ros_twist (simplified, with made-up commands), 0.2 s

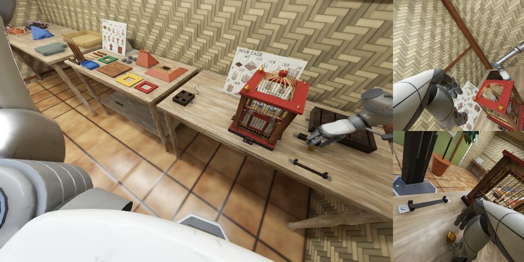R 656 -428 46, 0 0 -100, -25 97 0, 39, tips 14 23 134, 26 78 135, 6 78 136, -11 43 71. L 634 148 581, 22 -26 -94, -60 72 -34, 42, tips 14 -22 134, 25 -80 135, 7 -80 135, -11 -80 131. Base. Camera 129 23 584, 61 20 -77, 31 -95 0

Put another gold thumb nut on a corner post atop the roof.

right_twist: {linear: {x: 0.002, y: 0.002, z: -0.094}, angular: {x: 0.00, y: 0.00, z: 0.00}}
right_gripper: {position: 0.040}
right_thumb: {thumb_x: 0.000, thumb_y: 0.000, thumb_z: 0.000}
right_index: {index_x: 0.000, index_y: 0.000, index_z: 0.000}
right_middle: {middle_x: 0.000, middle_y: 0.000, middle_z: 0.000}
right_ring: {ring_x: 0.000, ring_y: 0.000, ring_z: 0.000}
left_twist: {linear: {x: 0.000, y: 0.000, z: 0.000}, angular: {x: 0.00, y: 0.00, z: 0.00}}
left_gripper: {position: 0.042}
left_thumb: {thumb_x: 0.000, thumb_y: 0.000, thumb_z: 0.000}
left_index: {index_x: 0.000, index_y: 0.000, index_z: 0.000}
left_middle: {middle_x: 0.000, middle_y: 0.000, middle_z: 0.000}
left_ring: {ring_x: 0.000, ring_y: 0.000, ring_z: 0.000}
cmd_vel: {linear: {x: 0.000, y: 0.000}, angular: {z: 0.00}}
